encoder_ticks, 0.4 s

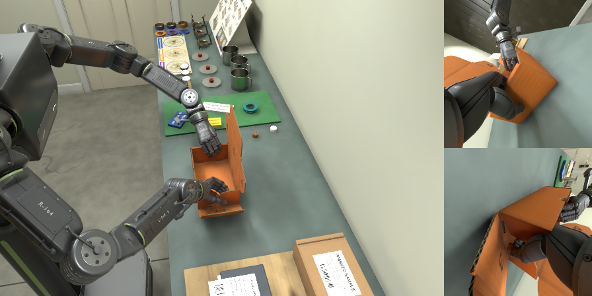R joints 44 37 -74 92 33 -32 -48, 567 -93 24, 75 -14 -64, -3 97 -25, 0, tips 12 33 104, 17 46 105, 3 43 105, -10 39 101, -23 42 91. L joints 51 41 -77 79 119 -32 -92, 551 102 39, 34 -26 -90, -2 96 -28, 4, tips 10 -31 103, 18 -47 104, 4 -49 104, -10 -51 102, -23 -54 92. Torso joints 831. Base. Camera 493 -758 889, 8 72 -69, 99 -12 -2
2552,2466,1204,3090,2421,1679,1502,0,12,33,104,17,46,105,3,43,105,-10,39,101,-23,42,91,2629,2514,1176,2941,3401,1684,997,4,10,-31,103,18,-47,104,4,-49,104,-10,-51,102,-23,-54,92,831,0,0,2048

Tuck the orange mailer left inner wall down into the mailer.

2538,2462,1210,3080,2392,1691,1508,0,14,52,96,17,36,101,3,40,103,-10,39,101,-23,42,91,2621,2521,1166,2962,3369,1738,994,0,13,-47,97,17,-44,103,4,-44,102,-10,-45,100,-22,-49,91,831,0,0,2048
